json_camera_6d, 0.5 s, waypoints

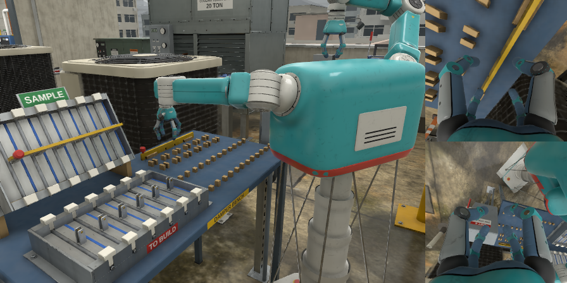R 467 -342 1203, 1 94 34, -90 15 -40, 40, tips 0 -27 123, 26 0 123, 0 26 123, -26 0 123. L -195 -29 1347, 2 94 34, -79 23 -57, 75, tips 0 44 123, 44 0 123, 0 -44 123, -44 0 123. Base. Camera 488, -1 -94 -34
{"right": {"position": [0.467, -0.342, 1.203], "rotation": [0.433, 0.305, -0.848, -0.901, 0.155, -0.405], "gripper": 0.040, "thumb": [0.000, -0.027, 0.123], "index": [0.026, 0.000, 0.123], "middle": [0.000, 0.026, 0.123], "ring": [-0.026, 0.000, 0.123]}, "left": {"position": [-0.195, -0.029, 1.347], "rotation": [0.616, 0.257, -0.745, -0.788, 0.226, -0.573], "gripper": 0.075, "thumb": [0.000, 0.044, 0.123], "index": [0.044, 0.000, 0.123], "middle": [0.000, -0.044, 0.123], "ring": [-0.044, 0.000, 0.123]}, "base": [0.000, 0.000, 0.000]}

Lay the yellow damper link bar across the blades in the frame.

{"right": {"position": [0.468, -0.342, 1.203], "rotation": [0.435, 0.298, -0.850, -0.900, 0.157, -0.406], "gripper": 0.040, "thumb": [0.000, -0.027, 0.123], "index": [0.027, 0.000, 0.123], "middle": [0.000, 0.027, 0.123], "ring": [-0.027, 0.000, 0.123]}, "left": {"position": [-0.195, -0.017, 1.352], "rotation": [0.617, 0.262, -0.742, -0.786, 0.227, -0.574], "gripper": 0.075, "thumb": [0.000, 0.044, 0.123], "index": [0.044, 0.000, 0.123], "middle": [0.000, -0.045, 0.123], "ring": [-0.044, 0.000, 0.123]}, "base": [0.000, 0.000, 0.000]}
